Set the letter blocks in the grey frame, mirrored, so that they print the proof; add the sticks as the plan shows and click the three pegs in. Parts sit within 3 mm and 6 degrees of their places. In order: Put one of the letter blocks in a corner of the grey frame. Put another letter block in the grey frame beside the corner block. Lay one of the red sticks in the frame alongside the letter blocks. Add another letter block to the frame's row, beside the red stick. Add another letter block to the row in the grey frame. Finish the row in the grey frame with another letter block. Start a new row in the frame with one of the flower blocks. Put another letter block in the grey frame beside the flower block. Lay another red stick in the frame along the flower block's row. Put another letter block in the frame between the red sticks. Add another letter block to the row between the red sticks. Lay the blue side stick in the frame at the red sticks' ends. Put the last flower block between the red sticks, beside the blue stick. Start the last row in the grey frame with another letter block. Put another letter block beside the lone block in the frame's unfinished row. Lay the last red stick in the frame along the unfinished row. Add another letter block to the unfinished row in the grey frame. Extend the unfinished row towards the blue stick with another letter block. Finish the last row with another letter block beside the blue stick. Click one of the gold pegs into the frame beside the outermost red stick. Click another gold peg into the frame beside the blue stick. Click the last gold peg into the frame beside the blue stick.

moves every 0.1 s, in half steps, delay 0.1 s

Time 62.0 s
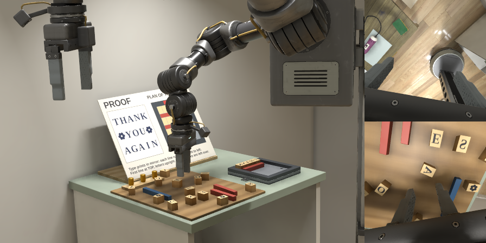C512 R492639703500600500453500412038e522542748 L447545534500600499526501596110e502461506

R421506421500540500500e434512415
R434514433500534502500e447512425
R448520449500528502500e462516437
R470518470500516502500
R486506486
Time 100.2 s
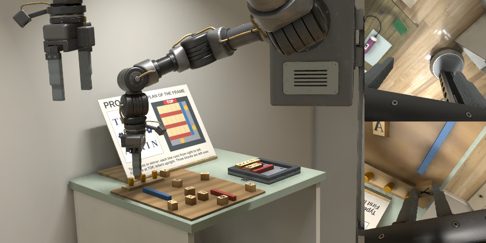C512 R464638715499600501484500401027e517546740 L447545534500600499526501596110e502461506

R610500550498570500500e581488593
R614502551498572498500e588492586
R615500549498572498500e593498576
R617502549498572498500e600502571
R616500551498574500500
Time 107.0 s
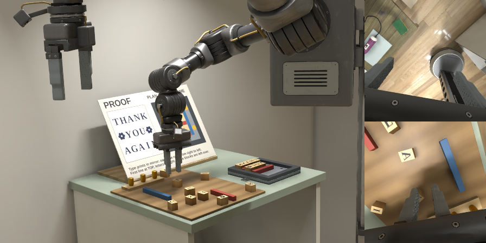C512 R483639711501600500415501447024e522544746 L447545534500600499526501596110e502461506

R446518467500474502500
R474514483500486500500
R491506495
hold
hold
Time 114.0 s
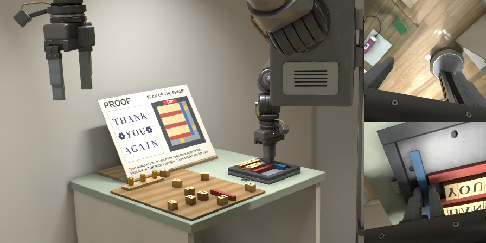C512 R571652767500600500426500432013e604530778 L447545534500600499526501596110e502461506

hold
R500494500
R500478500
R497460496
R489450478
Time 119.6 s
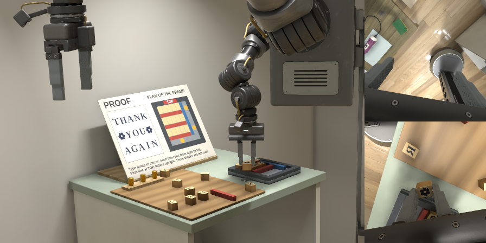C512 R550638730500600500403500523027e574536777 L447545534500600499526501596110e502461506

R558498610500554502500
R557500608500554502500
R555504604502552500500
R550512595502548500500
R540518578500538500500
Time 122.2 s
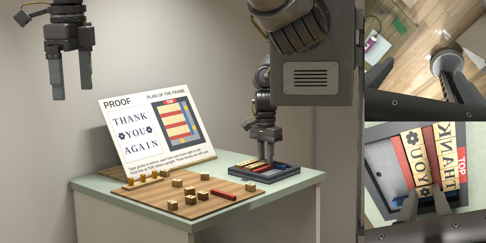C512 R567649764500600500432500573027e602529778 L447545534500600499526501596110e502461506

R496500499
R496500501
hold
hold
hold
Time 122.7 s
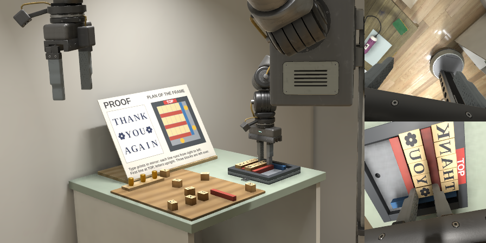C512 R566649764500600500432500573027e602529778 L447545534500600499526501596110e502461506

R500500498500500500510
R500500498500500500504
hold
hold
hold
hold
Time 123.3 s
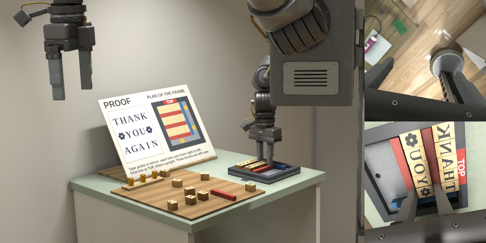C512 R566649764500600500432500573031e601529778 L447545534500600499526501596110e502461506

R500494500
R500476500
R492458499
R472448496500498500500
R446452493500496500507
R417472489500494500500e440504508
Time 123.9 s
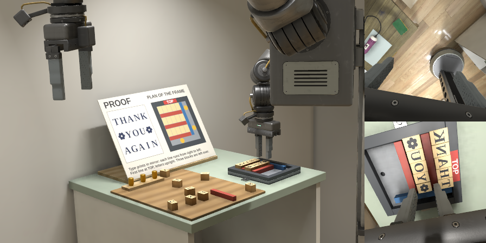C512 R563641764500600500431500573031e603526778 L447545534500600499526501596110e502461506

R395492489500492498500e404514508
R376500490500492498500e385518503
R373502486500492498500e384524495
R367500483500490500500e382518489
R371498481500490500500
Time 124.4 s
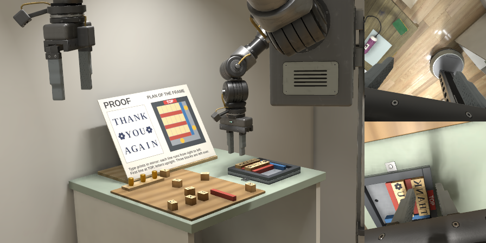C512 R535639761500600500427500568038e577531778 L447545534500600499526501596110e502461506

R367498485500490500500
R367500485500490500500
R369500485502490500500
R369500485502492502500
R379504484502492502500e392510444
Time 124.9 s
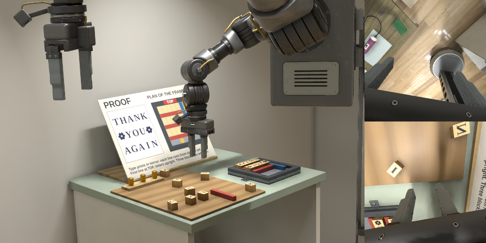C512 R502639756501600500421500561038e548535768 L447545534500600499526501596110e502461506

R391510486500492500500
R412516491500494500500
R438520494502496500500
R470514498
hold
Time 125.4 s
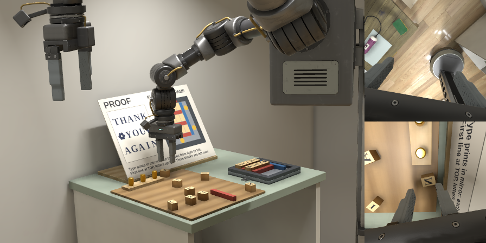C512 R479642753501600500418501557038e529539756 L447545534500600499526501596110e502461506

R502500502500500502500
hold
hold
R500512500
R500530500500502500500
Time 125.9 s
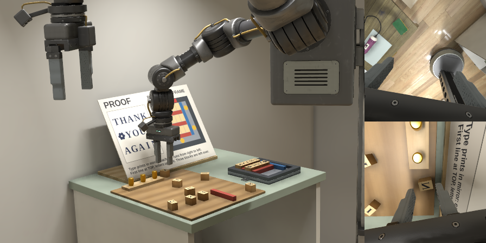C512 R479643754500600500418500557038e530539756 L447545534500600499526501596110e502460506

R500538500500504500500
R500532500
R500520502
R502512500
hold
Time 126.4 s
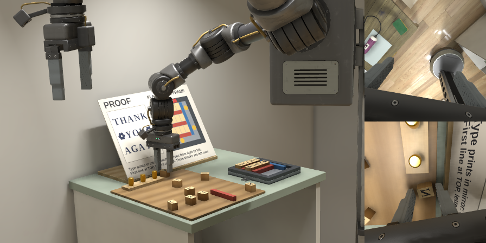C512 R479650754500600500419500559038e529544753 L447545534500600499526501596110e502460506

hold
R498500500500500500462
hold
R500500500
hold
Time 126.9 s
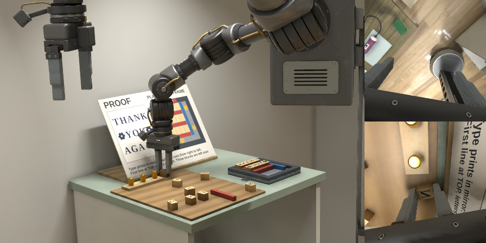C512 R479650754500600500419500559027e529544753 L447545534500600499526501596110e502460506

hold
hold
R500466500
R504436501500496500500
R516432498500482500500
R537454493500464500500
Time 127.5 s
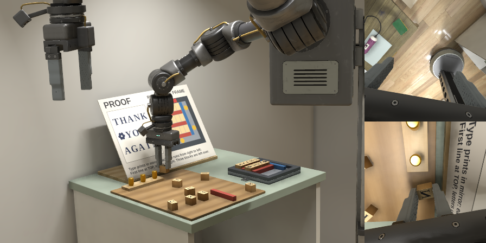C512 R479642754499600500418499557027e531538757 L447545534500600499526501596110e502460506

R556476491500444500500e538464537
R572492491500428498500
R584500489500414498500
R591500485500406500500
R595500484500404500500
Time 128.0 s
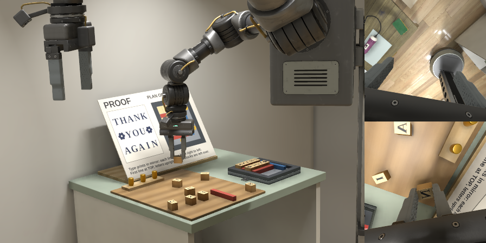C512 R495638751500600501400500502027e544531767 L447545534500600499526501596110e502461506

R597500484500402498500
R595500486500402498500
R595500486500402498500
R593500486500404500500
R593500486500402500500e578510522
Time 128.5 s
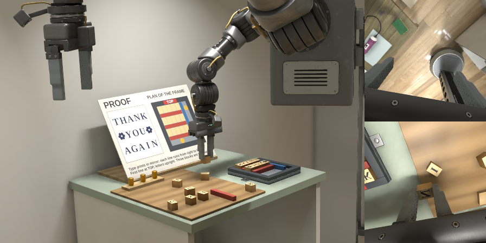C512 R519638748500600501433500426027e560528774 L447545534500600499526501596110e502461506

R595500486500402500500e582510521
R594500488500402498500e580506518
R595500486500402498500e581506514
R593500486500402498500
R590506487500408500500
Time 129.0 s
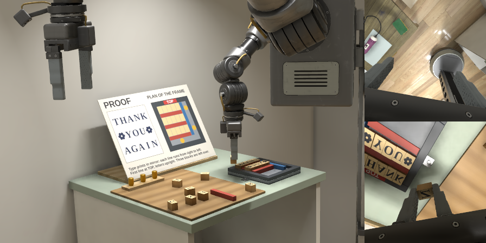C512 R543638745500600500512500401027e580530778 L447545534500600499526501596110e502461506

R580512490500416500500
R568518491500432500500
R549520492500448500500
R527514495500472500500
hold
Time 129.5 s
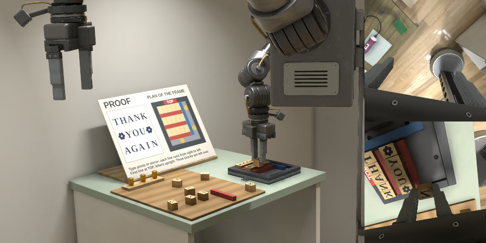C512 R560642742500600500567500425027e591531779 L447545534500600499526501596110e502461506

R500500500500498500500
hold
hold
R500502502
R500506502
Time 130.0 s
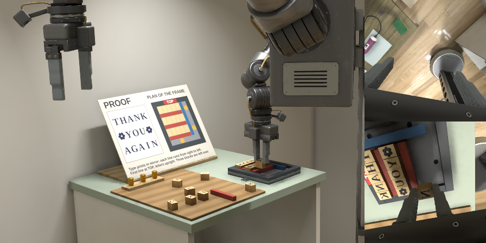C512 R560642742500600500568500427027e591531779 L447545534500600499526501596110e502461506

R500508502
R500510500
R500510500500498500500
R500512500
R502512500
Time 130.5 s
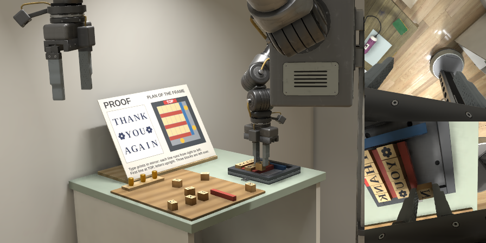C512 R560644743500600500569500427027e590532779 L447545534500600499526501596110e502461506

R502512500
R500512500
R498512500
R500512500
R500512500
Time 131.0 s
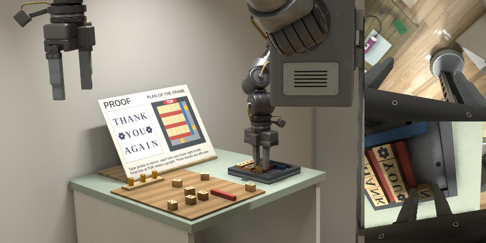C512 R560648743500600500569500427027e589534778 L447545534500600499526501596110e502461506

R500510500
R498506500
R496504501
R492502503
R494500503
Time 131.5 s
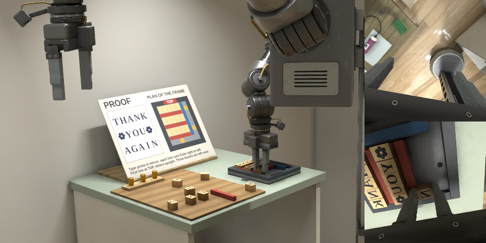C512 R559649743500600500569500427027e587535778 L447545534500600499526501596110e502461506

hold
hold
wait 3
R500500502
hold
hold
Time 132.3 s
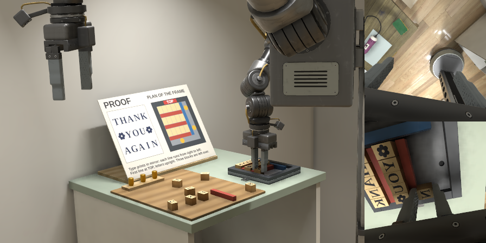C512 R559649743500600500569500427027e587534778 L447545534500600499526501596110e502461506

hold
R500500500500500500510
R500500500500500500504
hold
hold
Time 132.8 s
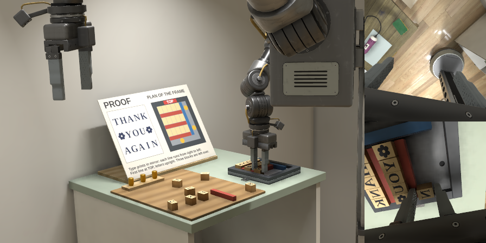C512 R559649743500600500569500427031e587534778 L447545534500600499526501596110e502461506

R502494500
R502478500
R494460499500498500500
R472448496500488500500
R448452497500476500507
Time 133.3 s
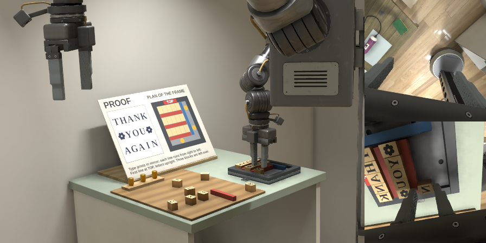C512 R557642743500600500571500429031e589531779 L447545534500600499526501596110e502461506

R420472496500464500500
R398492495500456498500
R382500493500448498500
R376502494500446500500e388502480
R382506495500446500500
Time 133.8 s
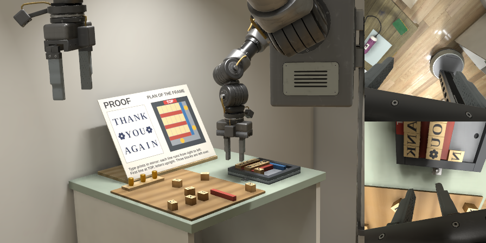C512 R532639742500600500592500462038e568532776 L447545534500600499526501596110e502461506

R394510494502452500500
R416516495502462500500
R442518497500474500500
R470512500500486500500
hold
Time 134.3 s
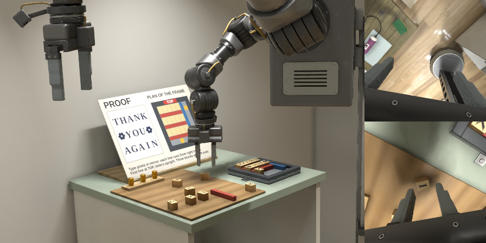C512 R513643741501600500600499490038e551534770 L447545534500600499526501596110e502461506

hold
R502500498500500502500
hold
hold
R500518502
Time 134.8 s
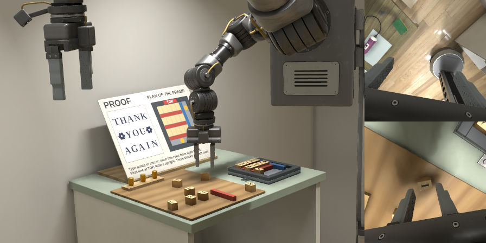C512 R513643741500600500600500491038e551534770 L447545534500600499526501596110e502461506

R500534502
R502538502
R500528500
R500518500
R500508500
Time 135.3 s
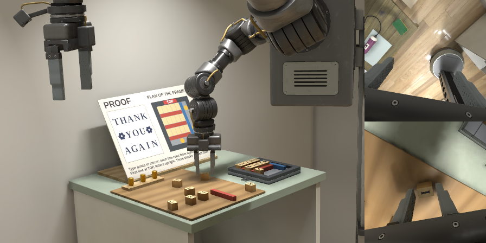C512 R513650741500600500600500491038e550539769 L447545534500600499526501596110e502461506

R500502500
hold
R500500500500500500462
hold
hold
hold
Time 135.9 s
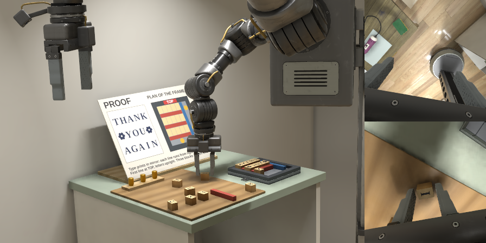C512 R513650741500600500600500491027e550539769 L447545534500600499526501596110e502461506

hold
hold
R500468500
R504438501500502500500
R520432503500508500500
R542454503500516498500
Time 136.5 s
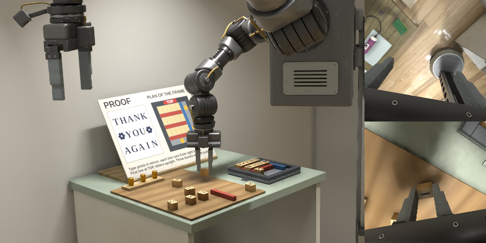C512 R513642741499600500599501490027e553534771 L447545534500600499526501596110e502461506

R568476507500526500500e555480523
R586492507500534500500
R600500509498540500500
R608500510498544500500
R612500510500544500500
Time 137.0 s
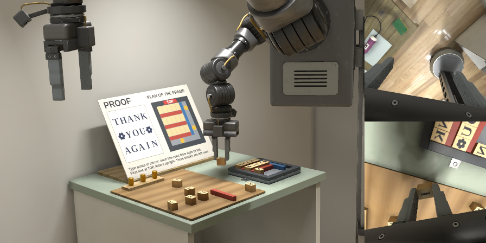C512 R533638743500600500593500464027e572531777 L447545534500600499526501596110e502461506

R610500510500544500500
R604506507500542500500
R594512508498538498500
R578518508500530498500
R556520507500522500500
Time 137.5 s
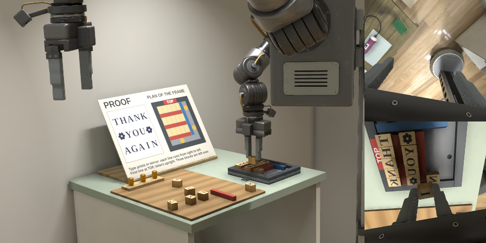C512 R558640746500600500574500433027e594530779 L447545534500600499526501596110e502461506

R532514504500514500500
hold
hold
hold
hold
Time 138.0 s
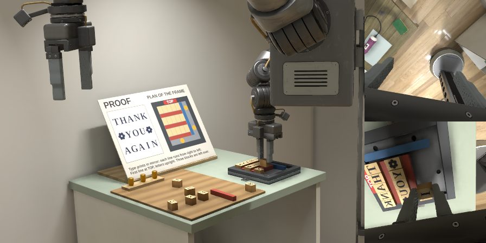C512 R564642746500600500568500427027e597529779 L447545534500600499526501596110e502461506

hold
R500504498
R500508498
R500510498
R500510500
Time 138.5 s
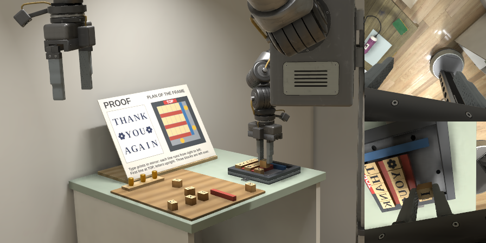C512 R564643746500600500568500427027e596530778 L447545534500600499526501596110e502461506

R500512500
R502512500
R500512500
R500512500
R500512500
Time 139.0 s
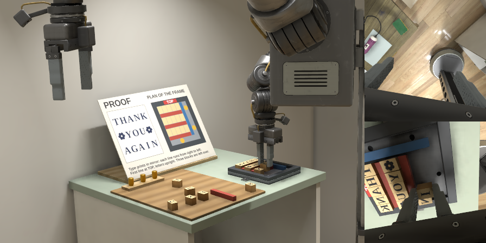C512 R564646746500600500568500427027e595532778 L447545534500600499526501596110e502461506

R500512500
R500512500
R500510500
R498508502
R496504503
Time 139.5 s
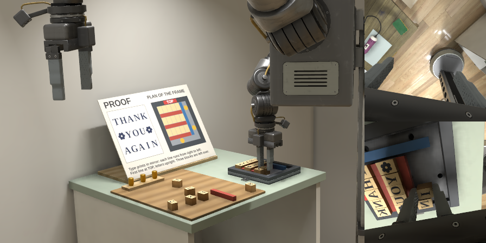C512 R564649746500600500568500427027e593533778 L447545534500600499526501596110e502461506

R494502503
R492500503
hold
hold
hold
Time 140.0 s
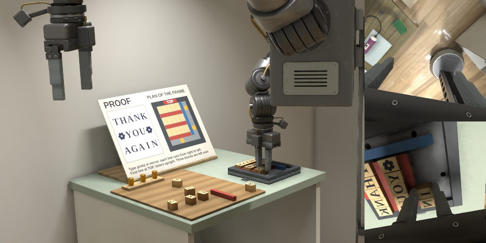C512 R563649747500600500568500427027e592533778 L447545534500600499526501596110e502461506

hold
R500500500500500500510
R500500500500500500504
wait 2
R500492500
R502474500
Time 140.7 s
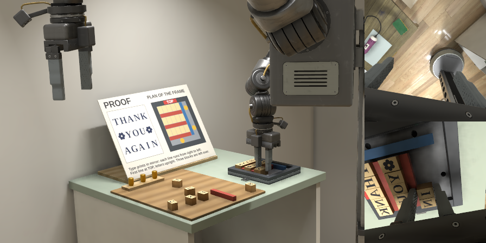C512 R563649747500600500568500427031e593533778 L447545534500600499526501596110e502461506

R495456491500508500500
R481448471500524500500
R464456447500546500493
R447476425500566500500
R435494409500580500500
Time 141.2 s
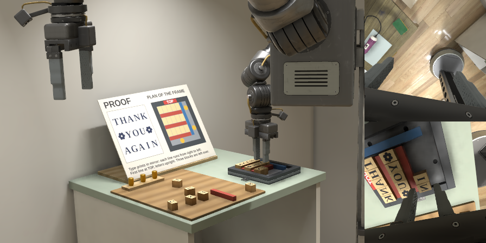C512 R558639740500600500551500414024e587533778 L448545534500600499526501596110e502461506

R428500402498588500500
R428500398498592500500
R430500398498592500500e340534443
R430500398500592500500
R432504401500590498500
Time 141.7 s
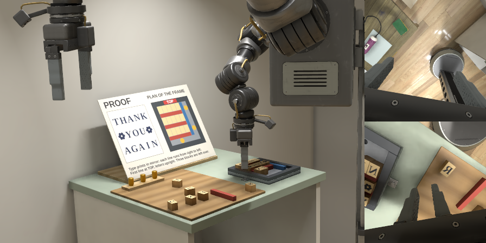C512 R541639715500600500478500402024e549542767 L447545534500600499526501596110e502461506

R436510405500586498500
R446516420500572500500
R461520443498554500500
R480514469498530500500
hold
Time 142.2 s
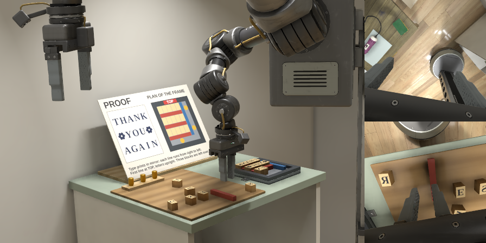C512 R527642695500600500426500433024e529549752 L447545534500600499526501596110e502461506

R500500500
hold
hold
R494516497500502500500
R493530495
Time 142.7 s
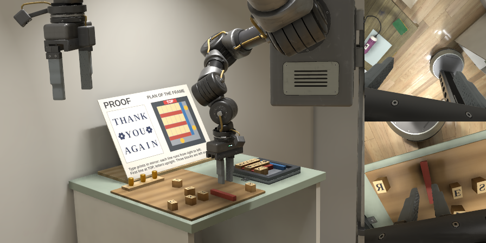C512 R527643695500600500425500434024e529550751 L447545534500600499526501596110e502461506

R494540497
R498538500
R500532502
R500522500
R500512500
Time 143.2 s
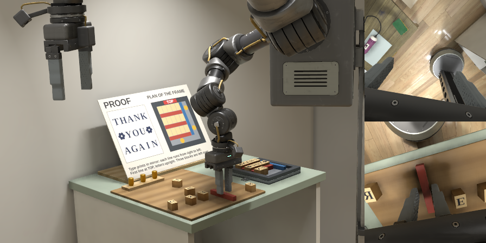C512 R526652694501600500424500435024e531555750 L447545534500600499526501596110e502461506

R500506498
hold
R500502500
R500500500502502500476
hold
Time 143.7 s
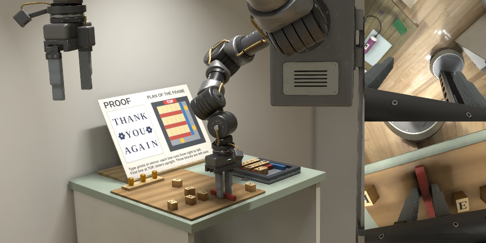C512 R526653694500600500424500435024e531556750 L447545534500600499526501596110e502461506

R500500500500500500500
hold
hold
hold
R500470500e488476502
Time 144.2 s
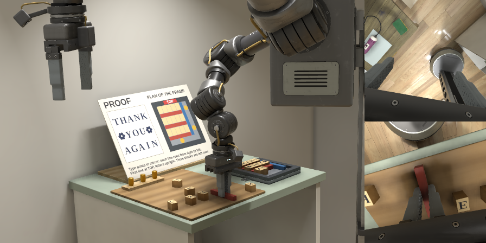C512 R526653694500600500424500435013e531556750 L447545534500600499526501596110e502461506

R504440502500498500500e483456508
R514434516500486500500e497450522
R530452532500470500500
R549474555500452500500
R564490571500438500500
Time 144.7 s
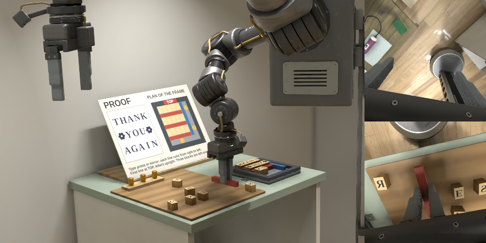C512 R529641698500600500434500425013e534547757 L447545534500600499526500596110e502461506

R576500584500426500500
R579500591502422500500
R583500593502418500500
R581500591502416500500
R581500591500416500500
